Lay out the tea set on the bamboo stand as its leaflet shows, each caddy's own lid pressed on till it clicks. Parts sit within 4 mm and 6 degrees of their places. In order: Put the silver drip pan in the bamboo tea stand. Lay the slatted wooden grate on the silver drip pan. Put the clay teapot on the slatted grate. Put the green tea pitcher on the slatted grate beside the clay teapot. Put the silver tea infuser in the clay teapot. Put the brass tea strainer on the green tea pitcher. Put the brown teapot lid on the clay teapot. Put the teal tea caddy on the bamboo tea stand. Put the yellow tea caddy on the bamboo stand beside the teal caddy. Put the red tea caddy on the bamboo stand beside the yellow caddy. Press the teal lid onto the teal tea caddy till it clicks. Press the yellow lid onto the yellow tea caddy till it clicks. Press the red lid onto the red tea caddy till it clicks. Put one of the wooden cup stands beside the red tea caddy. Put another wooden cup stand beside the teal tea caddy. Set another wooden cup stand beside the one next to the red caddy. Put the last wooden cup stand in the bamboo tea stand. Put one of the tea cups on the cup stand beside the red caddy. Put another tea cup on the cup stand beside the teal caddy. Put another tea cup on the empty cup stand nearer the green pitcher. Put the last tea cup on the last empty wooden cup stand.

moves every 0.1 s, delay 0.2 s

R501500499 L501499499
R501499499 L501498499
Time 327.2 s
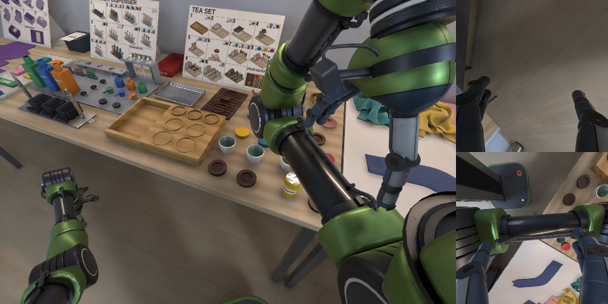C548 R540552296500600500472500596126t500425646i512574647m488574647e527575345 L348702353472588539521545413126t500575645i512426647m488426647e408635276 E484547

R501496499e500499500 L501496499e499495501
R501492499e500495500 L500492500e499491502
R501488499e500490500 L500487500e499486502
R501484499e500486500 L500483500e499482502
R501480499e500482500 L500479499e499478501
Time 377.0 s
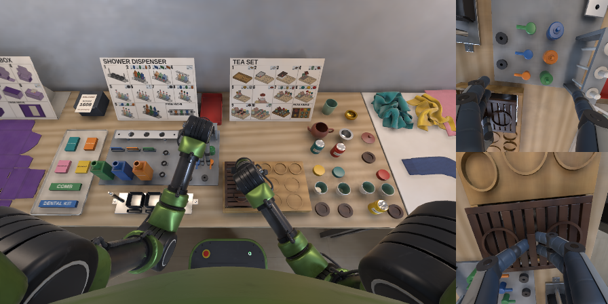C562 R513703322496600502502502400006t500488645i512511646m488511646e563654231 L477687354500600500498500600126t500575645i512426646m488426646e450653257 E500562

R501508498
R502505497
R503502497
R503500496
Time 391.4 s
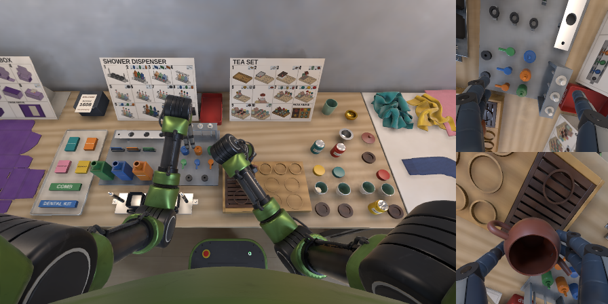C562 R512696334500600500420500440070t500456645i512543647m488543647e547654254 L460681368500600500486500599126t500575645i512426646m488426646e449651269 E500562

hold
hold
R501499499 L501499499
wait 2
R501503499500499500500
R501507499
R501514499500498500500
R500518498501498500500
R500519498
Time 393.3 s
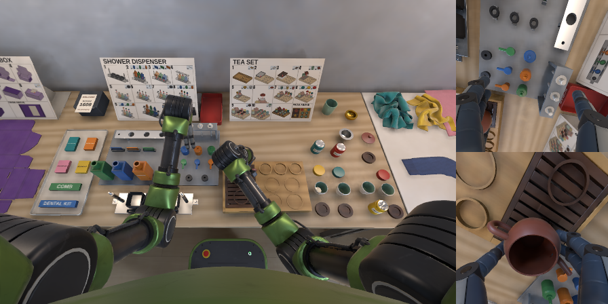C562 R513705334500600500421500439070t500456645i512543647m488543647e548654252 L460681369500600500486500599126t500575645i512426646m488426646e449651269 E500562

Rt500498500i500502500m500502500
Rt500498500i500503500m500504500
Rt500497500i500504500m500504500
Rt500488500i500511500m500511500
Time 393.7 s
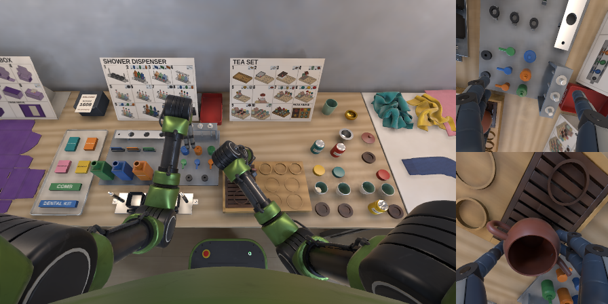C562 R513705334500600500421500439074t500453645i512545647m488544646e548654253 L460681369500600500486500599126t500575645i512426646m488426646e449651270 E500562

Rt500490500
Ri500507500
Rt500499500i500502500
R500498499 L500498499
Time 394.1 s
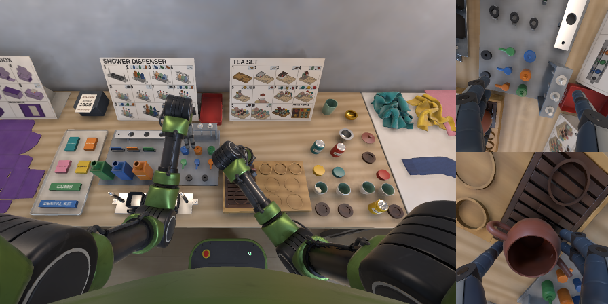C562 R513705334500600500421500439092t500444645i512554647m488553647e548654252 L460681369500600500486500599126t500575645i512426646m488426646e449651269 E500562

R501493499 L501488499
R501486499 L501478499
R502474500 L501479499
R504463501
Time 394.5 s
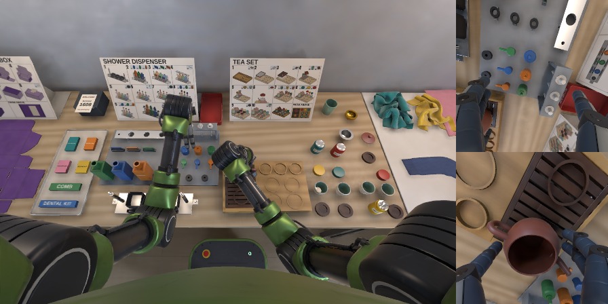C562 R513704334500600500421501439096t500443645i512556647m488556647e548654252 L460679369500600500486500599126t500575645i512426646m488426646e449651270 E500562

R513452505500499501500 L500494499
R522447509
R526454511
R524465510
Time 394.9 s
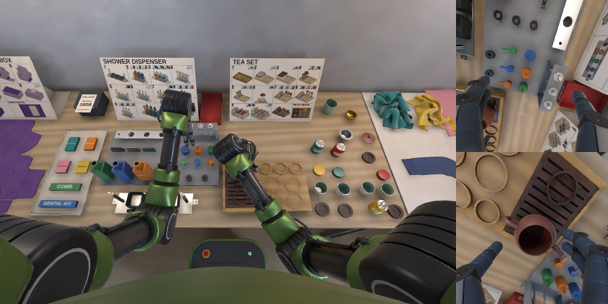C562 R515692335500600500421500438096t500443645i512556647m488556647e548654253 L460675368500600500486500599126t500575645i512426646m488426646e450650271 E500562

R516479506500500499500
hold
hold
hold
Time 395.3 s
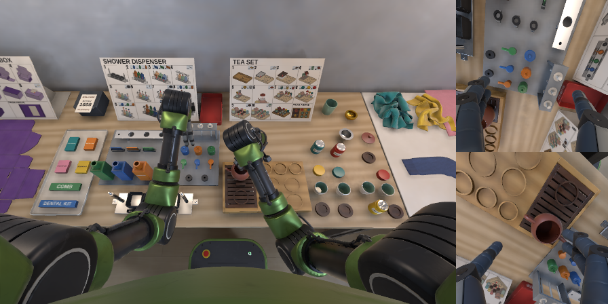C562 R522682338499600500422500438096t500443645i512556647m488556647e548654255 L460675368500600500486500599126t500575645i512426646m488426646e449650271 E500562

hold
B501499500
B505493500
B513483500
B522472500
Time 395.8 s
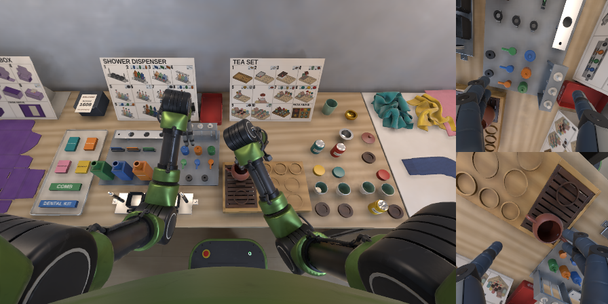C562 R522681339500600500422500438096t500443645i512556647m488556647e548654256 L460675369500600500486500599126t500575645i512426646m488426646e450650271 E500562

L505500502500500501500 B531463500
B536455500
B539452500
B538452500
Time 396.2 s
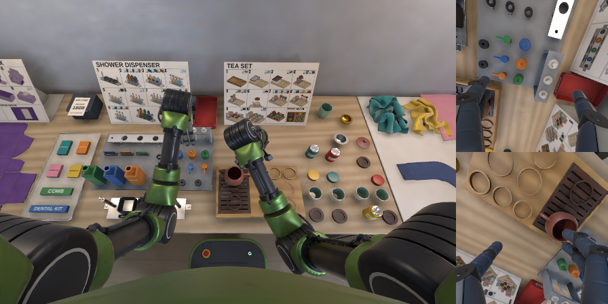C562 R523681340501600501422501438096t500443645i512556647m488556647e550654257 L461675370500600500486500599126t500575645i512426646m488426646e451650273 E500562

B536456500
B530463500
B522473500
B512485500
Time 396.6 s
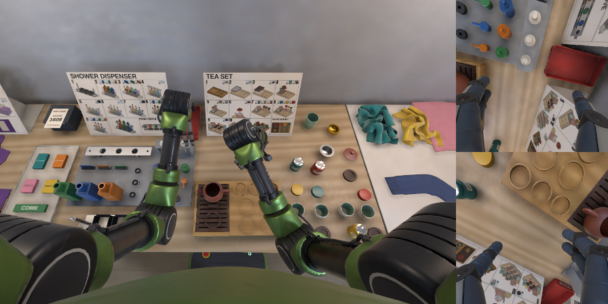C562 R522681338500600500422500438096t500443645i512556647m488556647e547653255 L459675368499600500486500599126t500575645i512426646m488426646e448650270 E500562

hold
hold
hold
hold
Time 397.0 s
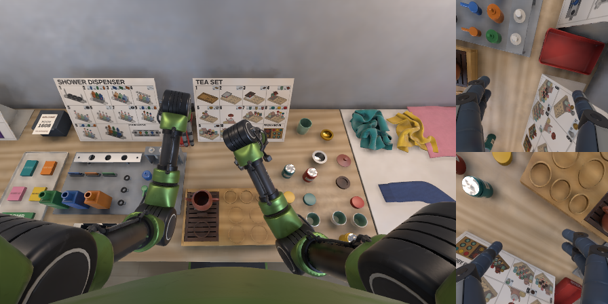C562 R521681337500600500422500438096t500443645i512556647m488556647e546653254 L459675367499600500486500599126t500575645i512426646m488426646e447650269 E500562

hold
hold
hold
hold
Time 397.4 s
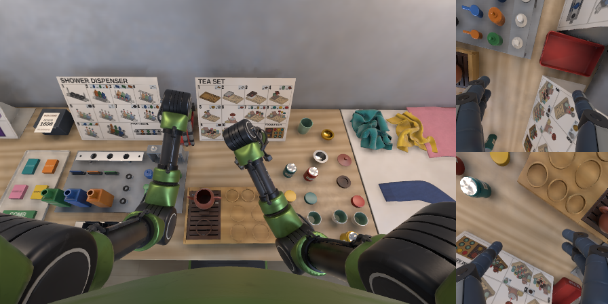C562 R522681339500600500422500438096t500443645i512556647m488556647e549654256 L460675369500600500486500599126t500575645i512426646m488426646e450650272 E500562

hold
hold
hold
hold
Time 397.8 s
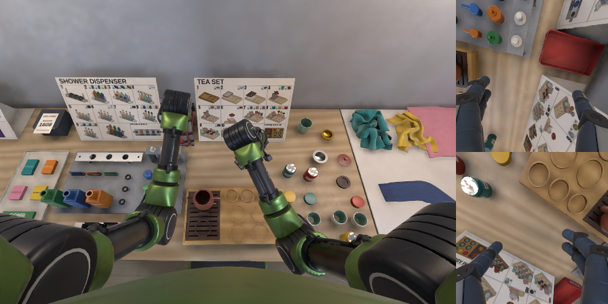C562 R522681338500600500422500438096t500443645i512556647m488556647e548654256 L460675368500600500486500599126t500575645i512426646m488426646e449650271 E500562

R508501506t500504500i500497500m500497500
R517503513t500506500i500495500m500495500
R532506524t500506500m500495500
R544508534t500505500i500495500m500495500
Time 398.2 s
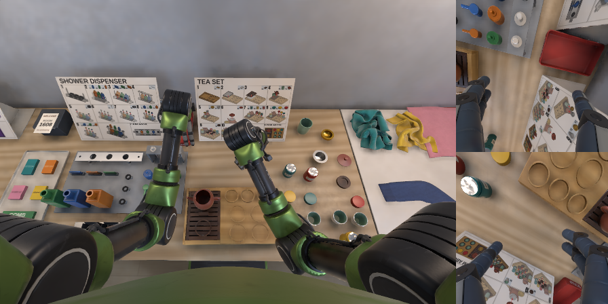C562 R522681339500600500422500438095t500444645i512555647m488556647e548654256 L460675368500600500486500599126t500575645i512426646m488426646e449650271 E500562

R553510542t500502500i500499500m500499500
R557511546t500507500i500495500m500495500
R558512547t500501500i500497500m500497500
R558512546t500505500i500496500m500496500
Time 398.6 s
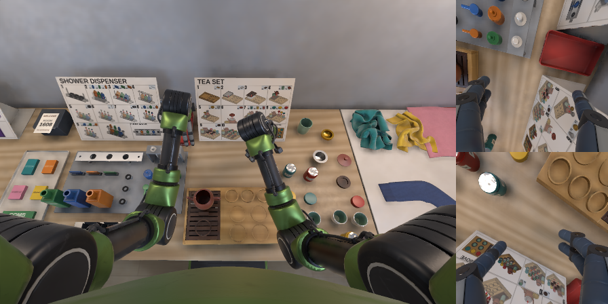C562 R532683347500600500422500438084t500450645i512550647m488550646e549653260 L460675369500600500486500599126t500575645i512426646m488426646e450650271 E500562

R558511546501501500500t500498500i500499500m500499500
R558511547
R559511547i500501500m500501500
R559511547
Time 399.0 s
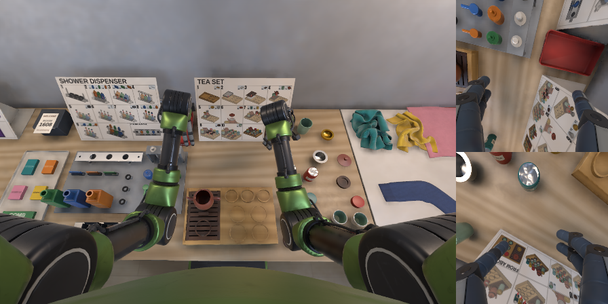C562 R553688364500600499422499438076t500454645i512547647m488547646e551651269 L460675368500600500486500599126t500575645i512426646m488426646e449650271 E500562

R559511547
R558511547
R557511547
R556510545
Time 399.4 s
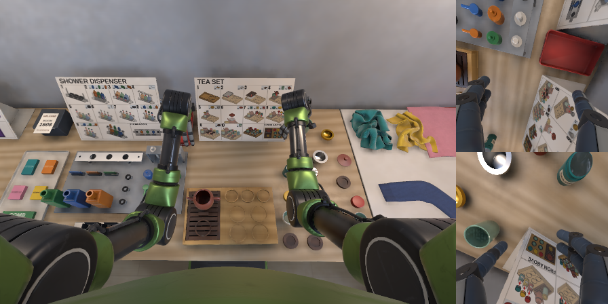C562 R571692379499600500421499439079t500451645i512547647m488547646e556646282 L460675368500600500486500599126t500575645i512426646m488426646e449650271 E500562

R547508537
R536505528
R521503516
hold
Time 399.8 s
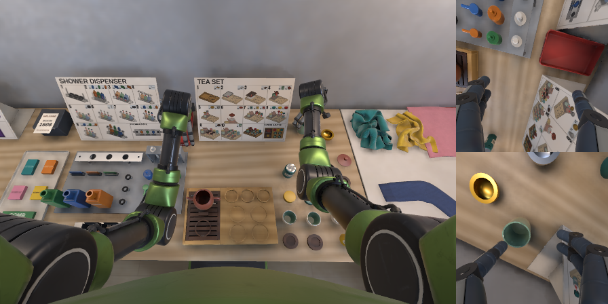C562 R589696394499600500421499439079t500451645i512547647m488547646e563637297 L460675368500600500486500599126t500575645i512426646m488426646e449650271 E500562

hold
R500498500
hold
hold
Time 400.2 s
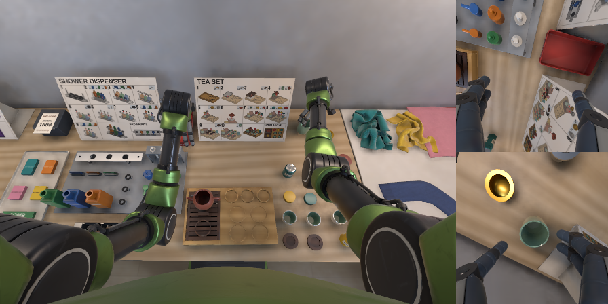C562 R594697398500600500421500439079t500451645i512547647m488547646e565633301 L460675368500600500486500599126t500575645i512426646m488426646e449650270 E500562

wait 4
R498499498
hold
hold
hold
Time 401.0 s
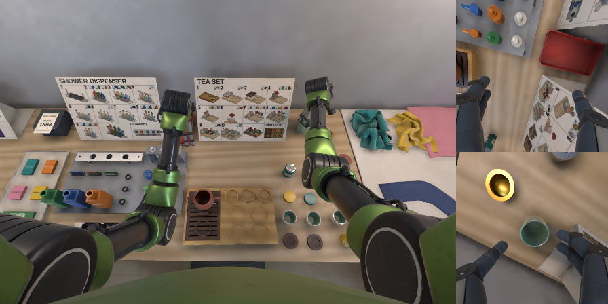C562 R594696398500600500421500439079t500451645i512547647m488547646e565633301 L460675368500600500486500599126t500575645i512426646m488426646e449650271 E500562

hold
R499503498
R498508497
R497517496499500499500
R497522495
R498525496
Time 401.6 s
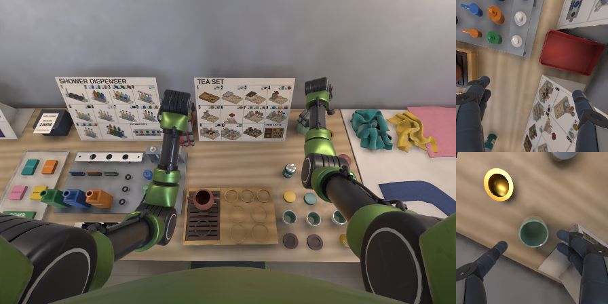C562 R594697398500600500421500439079t500451645i512547647m488547646e565633301 L460675368500600500486500599126t500575645i512426646m488426646e449650271 E500562

R499524497
R499520498
R499515498
hold
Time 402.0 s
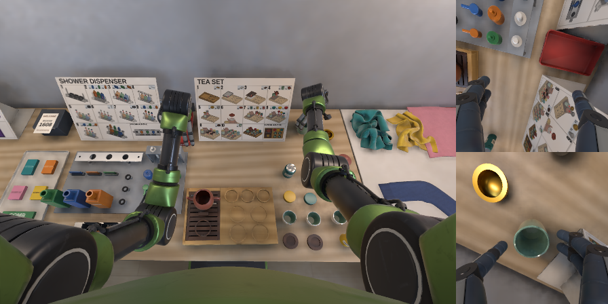C562 R593705397501600499421500439079t500451645i512547647m488547646e565633302 L460675368500600500486500599126t500575645i512426646m488426646e449650271 E500562

R499503499
hold
hold
hold
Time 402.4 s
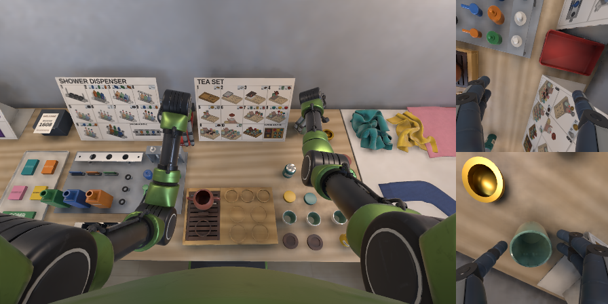C562 R593709397501600499421500439079t500451645i512547647m488547646e565632303 L460675368500600500486500599126t500575645i512426646m488426646e449650271 E500562

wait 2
Rt500506500i500495500m500495500
hold
Ri500495500m500495500
Rt500505500i500495500m500495500
Rt500505500i500495500m500495500
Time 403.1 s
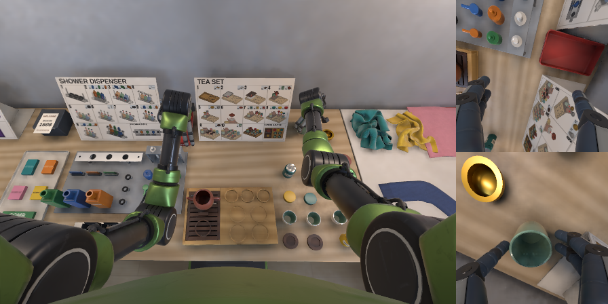C562 R593709397501600499421500439070t500457645i512543647m488543646e565632303 L460675368500600500486500599126t500575645i512426646m488426646e449650271 E500562

Rt500505500i500495500m500495500
Rt500505500i500495500m500495500
Rt500505500i500495500m500495500
Rt500500501i500495500m500495500
Rt500499500i500495500m500495500
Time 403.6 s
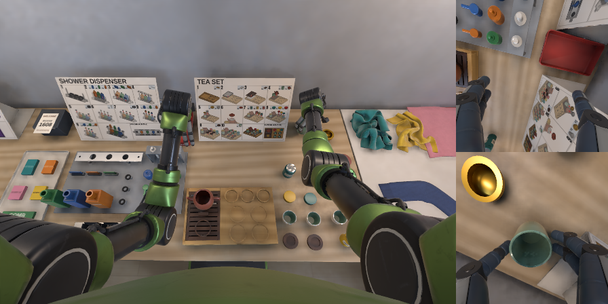C562 R593709397501600499421500439060t500461645i512538647m488538646e565632303 L460675368500600500486500599126t500575645i512426646m488426646e449650271 E500562

Ri500495500m500495500
Ri500495500m500495500
R500496499i500495500m500495500 L496500496500499500500
R500491499t500504499i500497499m500498499 L490501491500496500500
R499478498500499500500t500515497i500492498m500492498 L479502481500492500500
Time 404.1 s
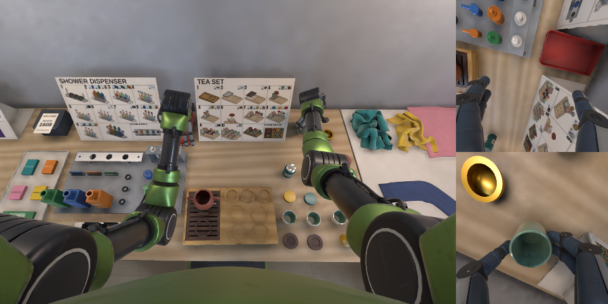C562 R593709397501600499421500439053t500462645i512531647m488532647e565632303 L460675368500600500486500599126t500575645i512426646m488426646e449650271 E500562

R498461497500495500500t500524494i500485496m500485496 L466503470500487500500
R493445493500491500500t500525493i500482495m500482495 L455504460500484500500
R487436487500486501500t500524494i500480495m500480495 L449505455500481500500
R478437477500483501500 L446506453500480500500
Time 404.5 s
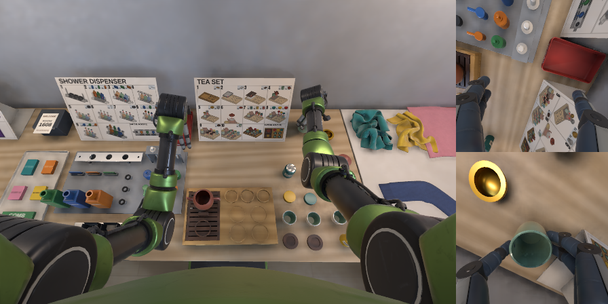C562 R593704396501600499422500438049t500464645i512530647m488531646e564634301 L454676363500600500479500598126t500575645i512426646m488426646e447651266 E500562

R469444468500481500500 L446506453500480500500
R461456460500481500500 L446506453499479500500
R454469454500482500500 L446507453499479500500
R450481449499483500500 L447509454499479500500
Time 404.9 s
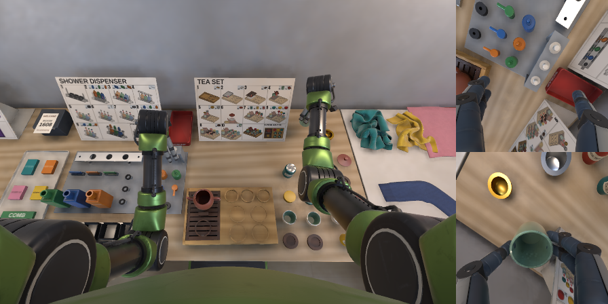C562 R588685391500600500433500426048t500465644i512530647m488531646e563640293 L438677350500600501459500591126t500575645i512426646m488426646e445654253 E500562

R448490447499484500500 L447513454500478501500
R447496446499485501500 L450519456500477501500
R447498446499486501500 L454528459500476501500
R448500446499486501500 L463533467500478501500
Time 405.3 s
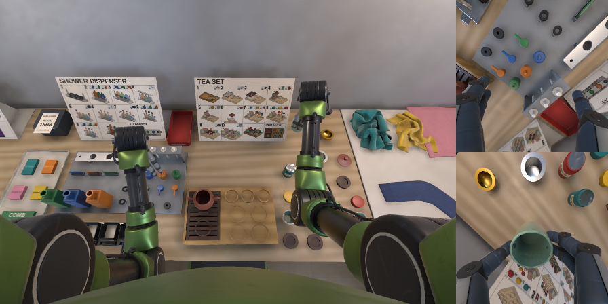C562 R573677376501600500449501414048t500465644i512530647m488531646e557648279 L421680335501600500439500579126t500575645i512426646m488426646e445655241 E500562

R448500446500486500500 L476533478500482501500
R448500446500486501500 L487525488500488501500
R447500446500486501500 L495515495
R447500446499486501500
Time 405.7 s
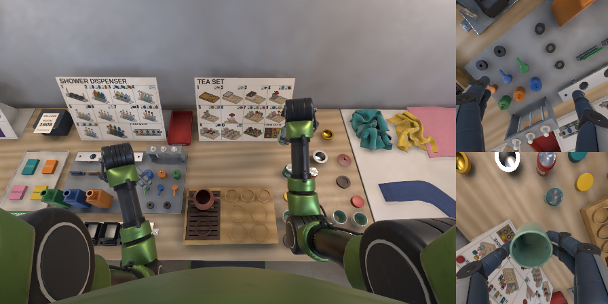C562 R556676360501600500463501407048t500465644i512530647m488531646e554653263 L408690324501600500421500561126t500575645i512426646m488426646e448654233 E500562

R447500446499486500500
R448500446499486500500
R448500446499486501500
R448501446499485501500
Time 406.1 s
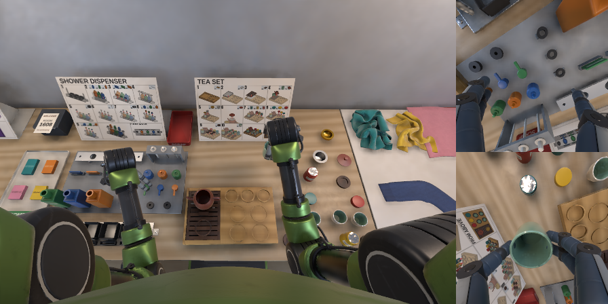C562 R541676345500600501476501403048t500465644i512530647m488531646e554655248 L407694323500600500418500557126t500575645i512426646m488426646e448654233 E500562

R448501446500485501500
R448501446500486501500
R448500446500486501500
R448500446499486501500
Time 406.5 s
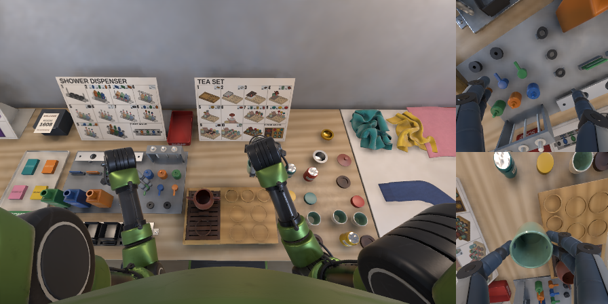C562 R525676328501600500492500400048t500465644i512530647m488531646e558654238 L407694323500600500418500557126t500575645i512426646m488426646e448654233 E500562

R447500446499486501500
R447501446499486501500
R447502446499486501500
R447504446499485501500
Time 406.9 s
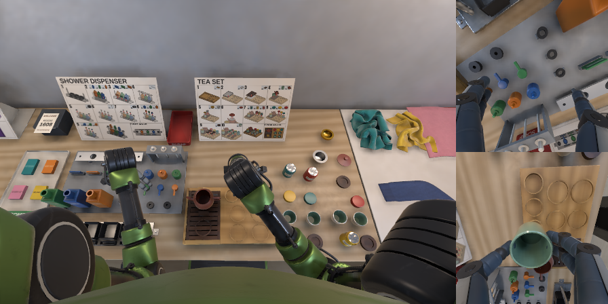C562 R506676309500600501510501400048t500465644i512530647m488531646e564654235 L407694324500600500418500557126t500575645i512426646m488426646e448654233 E500562

R447508447499484501500
R450517449500483500500
R454529453500482500500
R464535462500484501500
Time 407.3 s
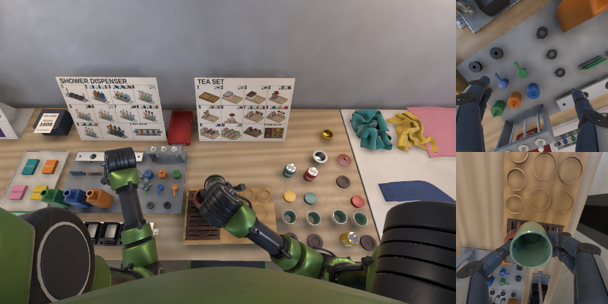C562 R489677292500600501526501403048t500465644i512530647m488531646e565654238 L407694324500600500418500557126t500575645i512426646m488426646e448654233 E500562

R476536475499487501500
R488529486499491501500
R495518494
hold
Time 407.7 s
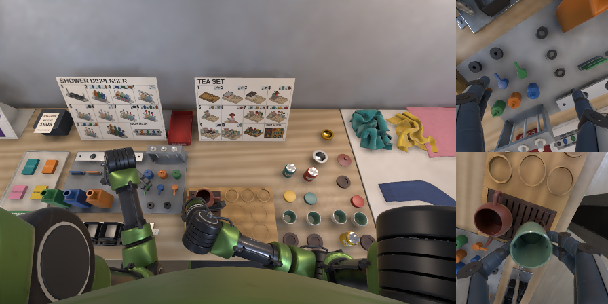C562 R477687280500600501543501409048t500465644i512530647m488531646e564654241 L407694324500600500418500557126t500575645i512426646m488426646e448654233 E500562

hold
hold
hold
hold
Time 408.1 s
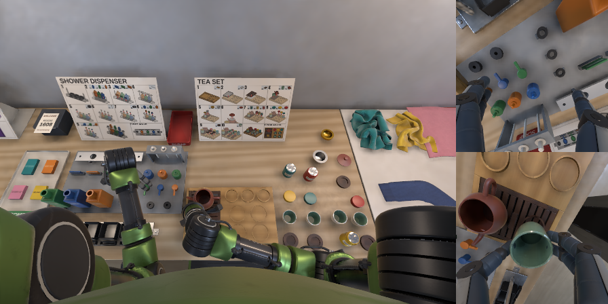C562 R475691278500600500546500411048t500465644i512530647m488531646e565654241 L407694324500600500418500557126t500575645i512426646m488426646e448654233 E500562

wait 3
R501500499
hold
hold
R501503499
R502507499
R503514498
R504519497
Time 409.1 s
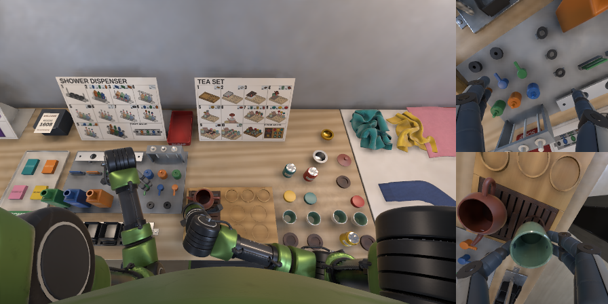C562 R475692278500600500546500411048t500465644i512530647m488531646e565654241 L407694324500600500418500557126t500575645i512426646m488426646e448654233 E500562

R503520497
R502518498
R501513499
R501509499
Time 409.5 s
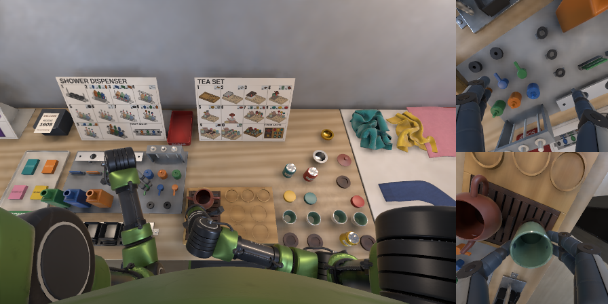C562 R476698278500600500546500411048t500465644i512530647m488531646e567654240 L407694324500600500418500557126t500575645i512426646m488426646e448654233 E500562

hold
hold
hold
Rt500517497i500485496m500484496
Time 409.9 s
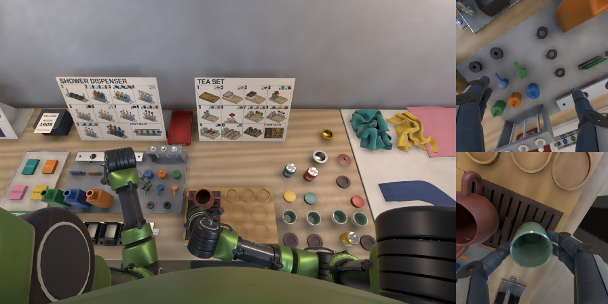C562 R476701278500600500546500411048t500465644i512530646m488531646e568654240 L407694324500600500418500557126t500575645i512426646m488426646e448654233 E500562

Rt500506499i500495499m500495499
Rt500499500i500501500m500501500
Rt500498500i500502500m500502500
Rt500498500i500503500m500503500
Rt500497500i500504500m500504500
R500500499t500491500i500511500m500510500
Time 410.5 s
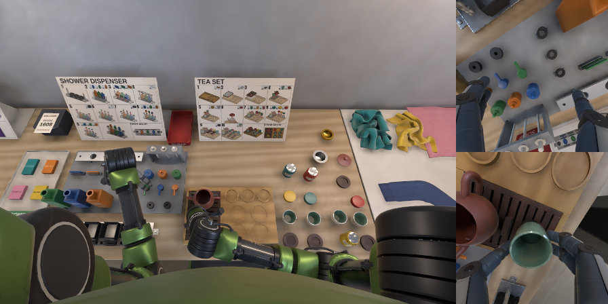C562 R476701278500600500546500411051t500463644i512531647m488532646e568654240 L407694324500600500418500557126t500575645i512426646m488426646e448654233 E500562

Rt500491501
Rt500496501
Rt500501501
R500499500
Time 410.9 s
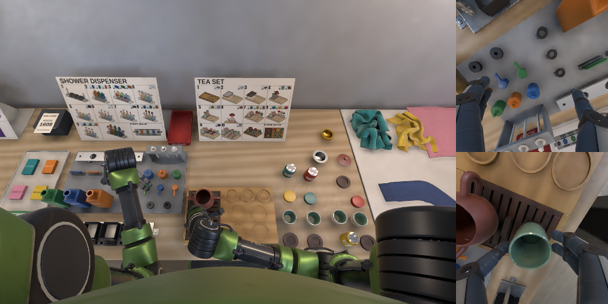C562 R476701278500600500546500411068t500455645i512539647m488540646e568654240 L407694324500600500418500557126t500575645i512426646m488426646e448654233 E500562

R501494500i500501500
R501486500500501500500
R503473501500503500500
R507461503500507500500
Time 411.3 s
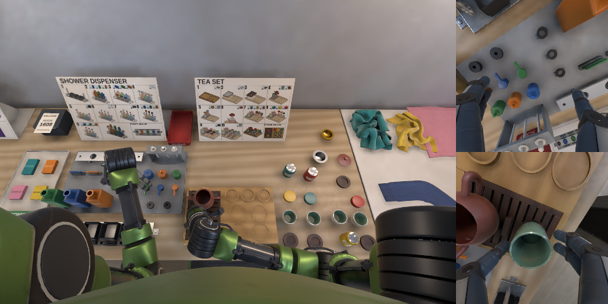C562 R476701278500600500546500411069t500456646i512542647m488542646e568654240 L407694324500600500418500557126t500575645i512426646m488426646e448654233 E500562

R522457512500513500500
R537460521500518500500
R552471530500521500500
R560480534500522500500
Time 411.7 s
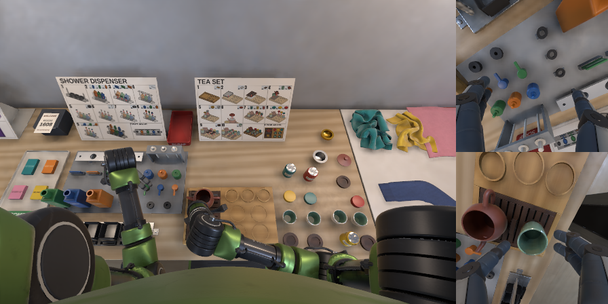C562 R480689280500600500538500408069t500456646i512543647m488542646e567654240 L407694324500600500418500557126t500575645i512426646m488426646e448654233 E500562

R564490536500521499500
R565495536500520499500
R565498537500519499500
R565499537500519499500
